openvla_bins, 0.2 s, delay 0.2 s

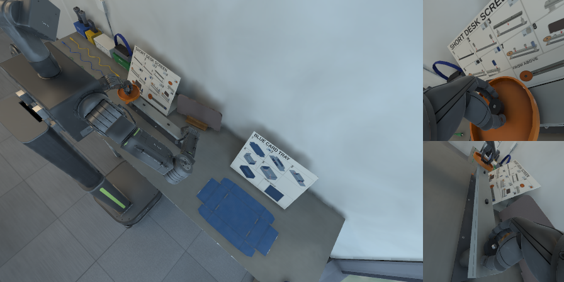R -164 -23 1267, -11 49 87, -31 -84 44, 35, tips 13 16 104, 21 64 106, 5 62 105, -8 35 55, -18 34 49. L -545 -327 1372, -10 48 87, -22 84 -50, 33, tips 13 -16 104, 20 -62 105, 5 -62 106, -8 -33 54, -18 -33 47. Base. Camera 1251, 12 -47 -87

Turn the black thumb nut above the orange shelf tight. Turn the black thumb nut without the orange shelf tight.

128 127 128 134 106 88 108 128 128 128 128 128 128 128 128 128 128 128 128 128 128 128 128 128 128 133 105 88 105 128 128 128 128 128 128 128 128 128 128 128 128 128 128 129 128 128 128
